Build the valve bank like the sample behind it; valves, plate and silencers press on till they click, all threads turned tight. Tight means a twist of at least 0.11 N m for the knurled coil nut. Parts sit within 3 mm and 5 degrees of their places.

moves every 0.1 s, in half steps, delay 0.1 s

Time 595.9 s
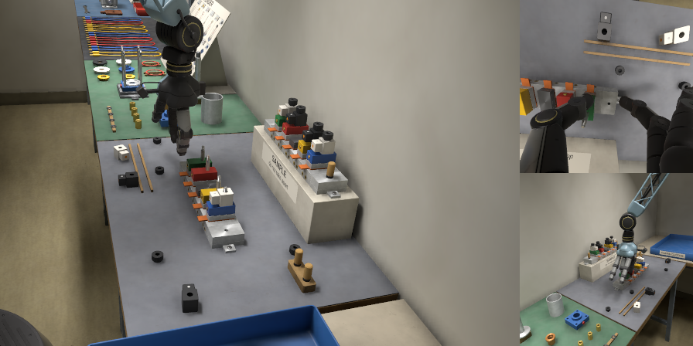C528 R457640556500600501460499592048t500464676i530623658m500535678r470624658e408481503

R392510559500480502500
R392514559500480502500
R398516558500482500500
R409518551500486500500
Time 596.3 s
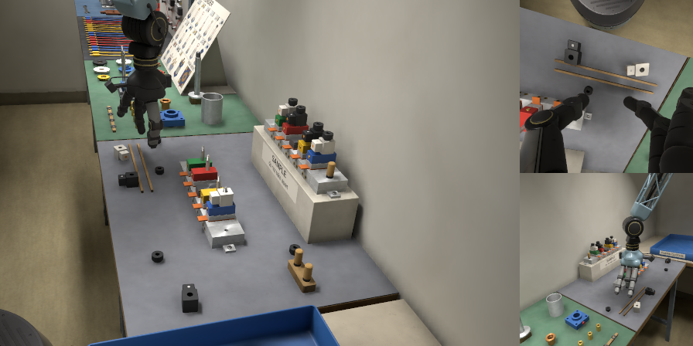C528 R435643568500600500448500585060t500457676i530623658m500541678r470624658e401477513

R424520543500488500500
R446522528500490502500
R466520518
R485512508
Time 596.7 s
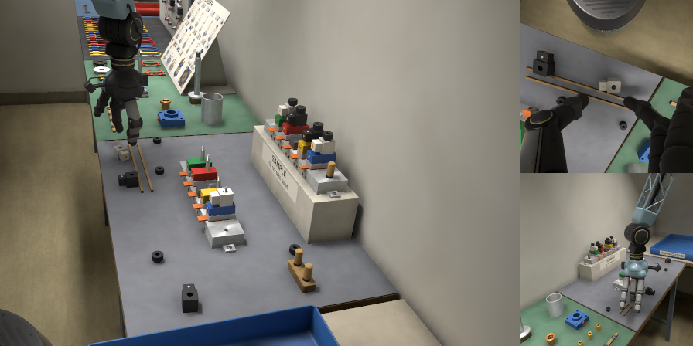C528 R421647576500600500441500581061t500457676i530623658m500541678r470624658e397476524

R496504503
hold
hold
R498516500500496500500
